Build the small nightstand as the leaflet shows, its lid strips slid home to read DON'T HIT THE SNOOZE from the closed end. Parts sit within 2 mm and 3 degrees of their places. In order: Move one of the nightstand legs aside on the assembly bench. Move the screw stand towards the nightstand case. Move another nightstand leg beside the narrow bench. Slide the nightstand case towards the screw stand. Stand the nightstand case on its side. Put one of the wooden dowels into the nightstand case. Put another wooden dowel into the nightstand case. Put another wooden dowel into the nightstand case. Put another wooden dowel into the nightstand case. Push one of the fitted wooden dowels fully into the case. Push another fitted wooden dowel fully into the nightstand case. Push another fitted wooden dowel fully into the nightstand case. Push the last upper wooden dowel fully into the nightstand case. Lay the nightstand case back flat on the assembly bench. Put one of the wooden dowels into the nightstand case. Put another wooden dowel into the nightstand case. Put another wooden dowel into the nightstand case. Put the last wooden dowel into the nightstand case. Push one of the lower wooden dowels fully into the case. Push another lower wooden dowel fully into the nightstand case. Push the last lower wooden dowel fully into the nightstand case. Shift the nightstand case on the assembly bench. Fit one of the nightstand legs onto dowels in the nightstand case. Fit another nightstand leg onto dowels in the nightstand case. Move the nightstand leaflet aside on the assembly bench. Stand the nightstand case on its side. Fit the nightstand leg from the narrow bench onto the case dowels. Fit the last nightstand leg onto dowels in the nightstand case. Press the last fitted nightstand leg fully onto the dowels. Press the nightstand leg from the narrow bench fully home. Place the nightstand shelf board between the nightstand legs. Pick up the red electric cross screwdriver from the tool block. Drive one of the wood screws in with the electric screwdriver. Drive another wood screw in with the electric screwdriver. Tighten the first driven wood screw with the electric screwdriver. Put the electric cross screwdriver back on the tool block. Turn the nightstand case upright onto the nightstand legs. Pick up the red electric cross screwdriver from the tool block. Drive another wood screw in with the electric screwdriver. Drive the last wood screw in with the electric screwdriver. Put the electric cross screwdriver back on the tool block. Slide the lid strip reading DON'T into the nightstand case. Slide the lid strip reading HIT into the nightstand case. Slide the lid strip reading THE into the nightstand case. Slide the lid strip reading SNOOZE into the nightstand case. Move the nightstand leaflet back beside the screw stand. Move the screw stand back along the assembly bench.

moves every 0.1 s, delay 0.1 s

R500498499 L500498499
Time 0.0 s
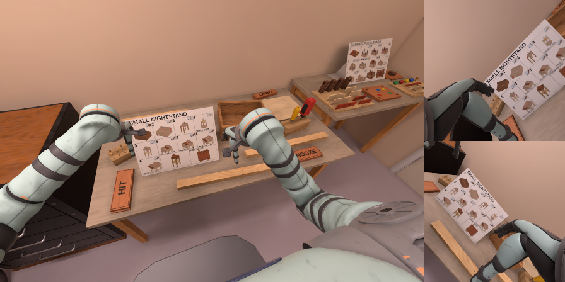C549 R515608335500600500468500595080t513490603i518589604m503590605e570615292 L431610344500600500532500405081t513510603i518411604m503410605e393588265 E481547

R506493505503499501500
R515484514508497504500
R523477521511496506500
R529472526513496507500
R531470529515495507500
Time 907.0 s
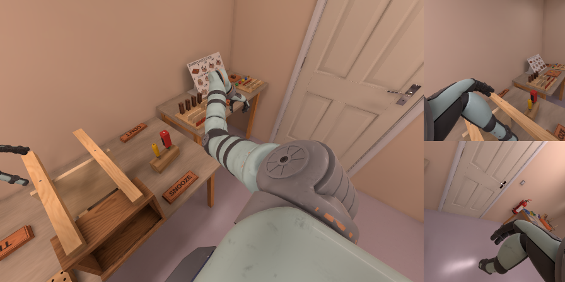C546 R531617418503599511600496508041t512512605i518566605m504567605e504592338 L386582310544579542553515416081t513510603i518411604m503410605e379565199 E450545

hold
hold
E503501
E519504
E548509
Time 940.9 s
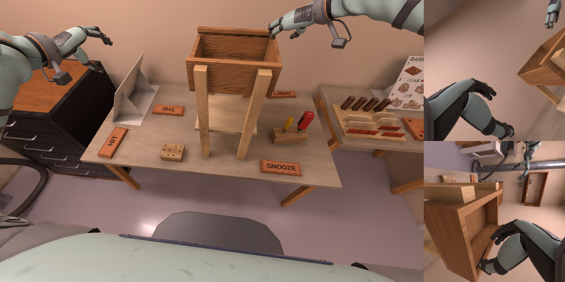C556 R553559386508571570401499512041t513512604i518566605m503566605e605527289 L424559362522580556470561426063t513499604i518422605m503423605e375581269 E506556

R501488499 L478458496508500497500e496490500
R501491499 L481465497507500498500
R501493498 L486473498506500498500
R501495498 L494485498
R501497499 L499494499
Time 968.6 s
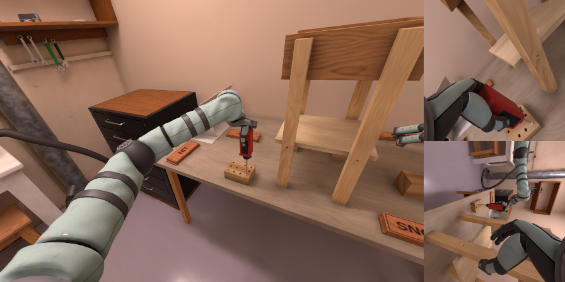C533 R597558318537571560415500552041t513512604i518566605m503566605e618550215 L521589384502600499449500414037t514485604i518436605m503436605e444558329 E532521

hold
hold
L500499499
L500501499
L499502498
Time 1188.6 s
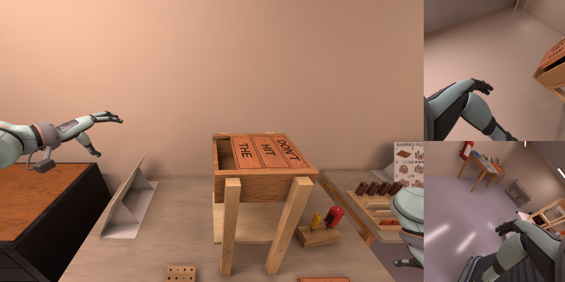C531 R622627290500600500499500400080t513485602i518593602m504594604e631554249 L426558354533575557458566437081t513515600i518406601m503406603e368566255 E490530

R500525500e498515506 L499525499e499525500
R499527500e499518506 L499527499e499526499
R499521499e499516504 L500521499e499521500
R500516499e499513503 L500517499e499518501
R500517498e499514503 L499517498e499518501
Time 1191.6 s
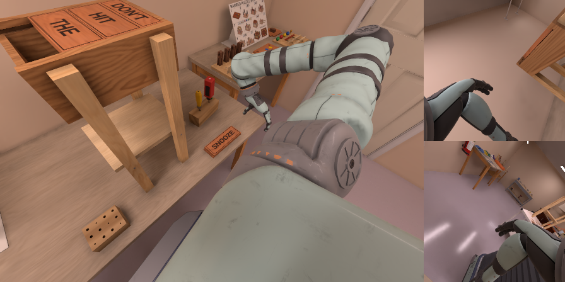C555 R546617359501600500570500429080t513485602i518593602m504594604e580541338 L362548264483575564515566426081t513515600i518406601m503406603e391555153 E445552

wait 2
R494511503
R488523509e481512516
R483530514e487536514
R480536515
R478538514
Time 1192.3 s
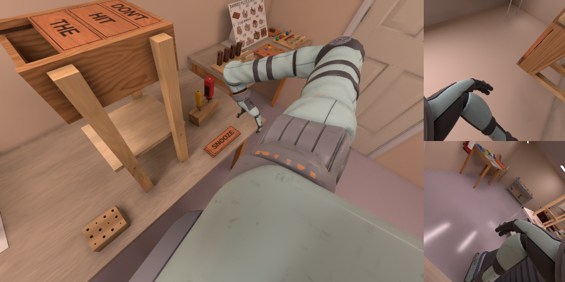C555 R540629364501600499570499429080t513485602i518593602m504594604e574548343 L362548265483575564515566426081t513515600i518406601m503406603e391556153 E445552

R478539513
R478538514
R478538514
R479538514
R480536513
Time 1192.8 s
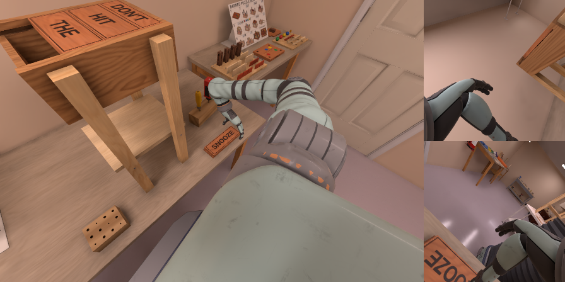C555 R528651373501600499570499429080t513485602i518593602m504594604e561575346 L362548265483575564515566426081t513515600i518406601m503406603e391555153 E445552

R484530511
R489523507
R495512503
R499503500
hold
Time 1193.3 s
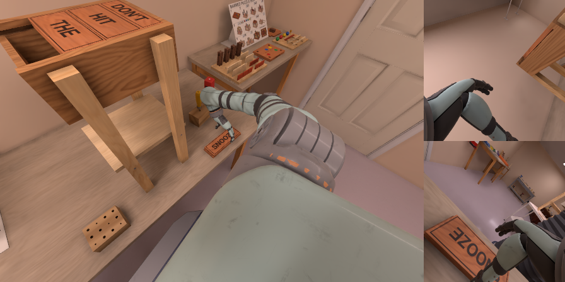C555 R522663377501600499570499429080t513485602i518593602m504594604e547588345 L363548264483575564515566426081t513515600i518406601m503406603e391555153 E445552

hold
hold
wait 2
R501512499
R501524499
R501524499
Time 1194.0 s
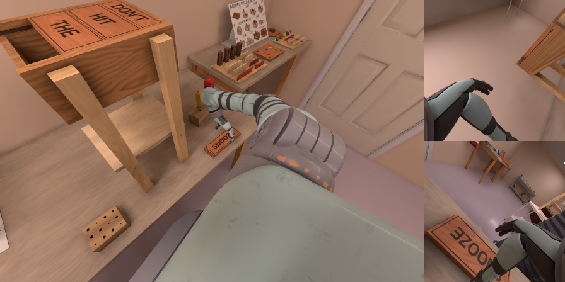C555 R522666378501600500570499429080t513485602i518593602m504594604e546590344 L362548264483575564515566426081t513515600i518406601m503406603e391555153 E445552

R501519499
R501515499501499500500
R501511499
R501505499
hold
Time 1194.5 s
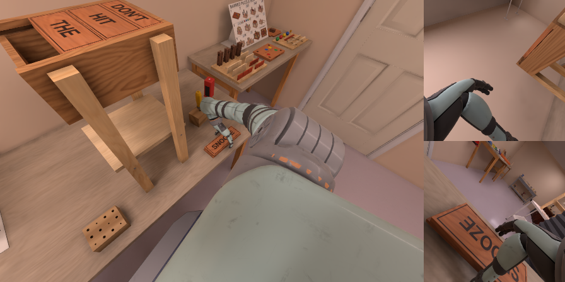C555 R522677377501600500571500429080t513485602i518593602m504594604e539596341 L363548264483575564515566426081t513515600i518406601m503406603e391555153 E445552

hold
Rt500503501i500498501m500496501
Rt500507502i500496502m500494501
Rt500506502i500496502m500494501
Ri500496502m500496501
Rm500494501
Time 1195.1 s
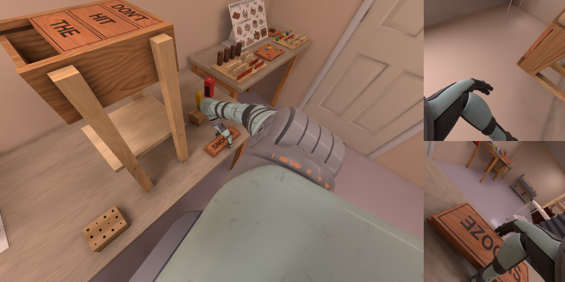C555 R522677377501600500571500429080t513491603i518589604m504588605e539596341 L362548264483575564515566426081t513515600i518406601m503406603e391555153 E445552

Ri500497501
Rt500496499i500495501m500495500
Ri500495501m500496500
Ri500495500m500496500
Rm500495500
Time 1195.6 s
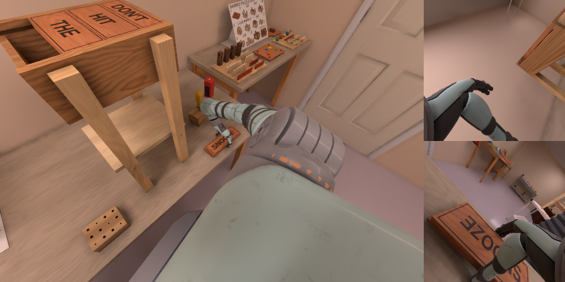C555 R522677377501600500571500429080t513489603i518583606m504581606e539596341 L362548264483575564515566426081t513515600i518406601m503406603e391555153 E445552

Ri500497500m500496500
Ri500496500m500501500
Rm500502500
Ri500497500
Rt500502501i500501500m500500499
Rt500508502i500497500m500497499
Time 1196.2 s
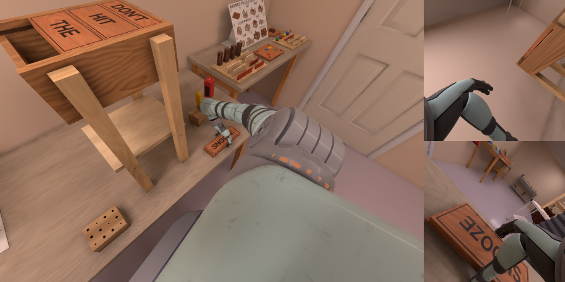C555 R522677377501600500571500429077t513488603i518577606m504579606e539596341 L362548264483575564515566426081t513515600i518406601m503406603e391555153 E445552

Rt500517504i500491500m500494500
Rt500526504i499484500m500490500
Rt501525503i499483499
Rt501524502i499481499m500490499
Rm500489499
Rt500522502
hold
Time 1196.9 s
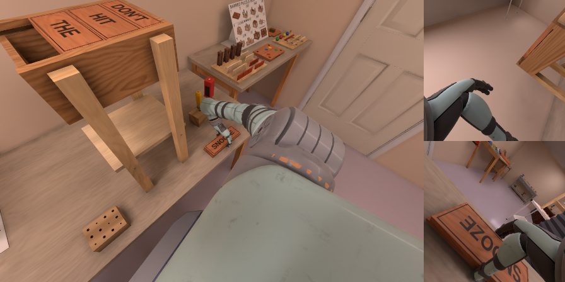C555 R522677377501600500571500429066t513496605i517575606m503575605e539596341 L362548264483575564515566426081t513515600i518406601m503406603e391555153 E445552

R500498499
R500494499
R501489499
R501483500
R500479500
R500478499
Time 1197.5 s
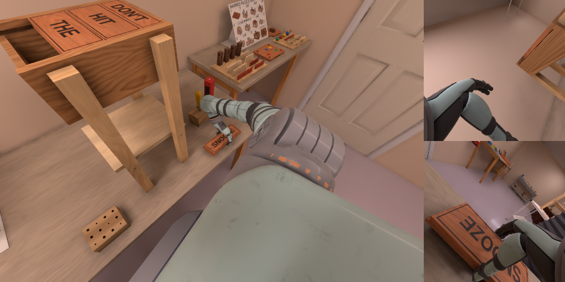C555 R522672377501600500571500429066t513496605i517575606m503575605e542594342 L363548264483575564515566426081t513515600i518406601m503406603e391555153 E445552

R500480499
R500487499
R501494499
hold
hold
R500497499
